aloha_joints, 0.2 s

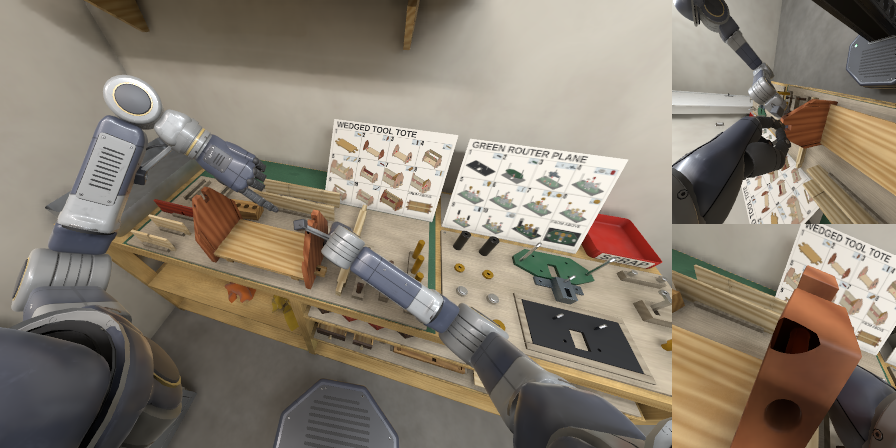R joints 0 42 -63 89 4 -82 82, 500 96 66, 7 31 -95, 98 -19 2, 12, tips 15 27 124, 16 65 126, 6 43 69, -10 41 61, -21 40 56. L joints 60 75 -51 89 107 -100 -99, 477 248 289, 54 -18 -82, 49 86 12, 0, tips 33 -78 94, 29 -110 122, 5 -40 64, -9 -37 59, -22 -37 55. Torso joints 625. Base. Head 9 49. Camera 111 14 624, 65 10 -75, 15 -99 0
[1.040, 1.308, -0.886, 1.560, 1.876, -1.754, -1.734, 0.00, 0.033, -0.078, 0.094, 0.029, -0.110, 0.122, 0.005, -0.040, 0.064, -0.009, -0.037, 0.059, -0.022, -0.037, 0.055, 0.006, 0.725, -1.093, 1.548, 0.072, -1.425, 1.428, 0.13, 0.015, 0.027, 0.124, 0.016, 0.065, 0.126, 0.006, 0.043, 0.069, -0.010, 0.041, 0.061, -0.021, 0.040, 0.056, 0.625, 0.000, 0.000, 0.000, 0.151, 0.850]

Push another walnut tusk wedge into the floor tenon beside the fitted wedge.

[1.040, 1.308, -0.886, 1.560, 1.876, -1.753, -1.734, 0.00, 0.033, -0.078, 0.094, 0.029, -0.110, 0.121, 0.005, -0.040, 0.064, -0.009, -0.037, 0.058, -0.021, -0.037, 0.055, 0.007, 0.732, -1.086, 1.563, 0.079, -1.443, 1.422, 0.12, 0.015, 0.028, 0.124, 0.015, 0.065, 0.126, 0.006, 0.044, 0.071, -0.010, 0.041, 0.063, -0.022, 0.040, 0.058, 0.625, 0.000, 0.000, 0.000, 0.152, 0.850]
